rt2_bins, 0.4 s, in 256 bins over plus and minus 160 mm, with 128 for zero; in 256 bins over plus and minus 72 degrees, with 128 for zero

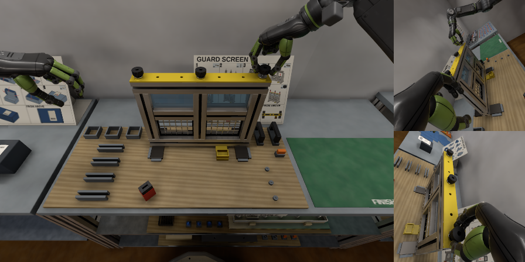R 567 -192 358, 0 0 -100, 47 88 0, 26, tips 15 27 124, 23 68 125, 6 68 125, -10 43 56, -22 42 51. L 465 322 342, 12 -33 -94, -32 88 -35, 43, tips 15 -18 125, 24 -76 125, 6 -75 125, -10 -41 66, -22 -39 60. Base. Head 0 49. Camera 102 1 626, 66 0 -75, 0 -100 0

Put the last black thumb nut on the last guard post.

0 129 129 126 128 128 128 225 128 128 128 128 128 128 128 128 128 128 128 128 128 128 128 128 128 128 128 128 128 140 128 128 128 128 128 128 128 128 128 128 128 128 128 128 128 128 128 128 128 128
